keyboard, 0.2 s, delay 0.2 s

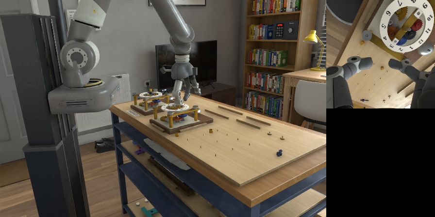R 73 311 1091, -1 100 0, 45 0 89, 33, tips 0 -29 158, 30 125 157, 0 27 160, -30 122 159. Base. Camera 461, -1 30 95, 100 5 0

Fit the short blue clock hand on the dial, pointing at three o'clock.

> d43 f11 s35 e12
